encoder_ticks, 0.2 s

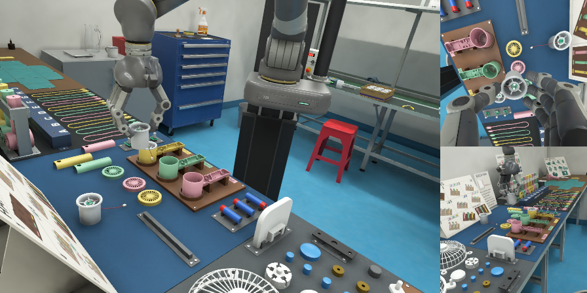R joints 2 41 -51 101 17 69 -35, 478 -346 187, -2 3 -100, 62 -78 -3, 52, tips 0 -37 176, 30 32 178, 0 38 179, -30 32 178. Torso joints 809. Base. Camera 1206 -52 502, -90 -10 -42, -16 98 12
2072,2511,1466,3194,2246,2836,1652,52,0,-37,176,30,32,178,0,38,179,-30,32,178,809,0,0,2048

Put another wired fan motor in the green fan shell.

2067,2494,1480,3217,2213,2853,1615,37,0,-35,176,30,33,178,0,32,178,-30,32,178,809,0,0,2048
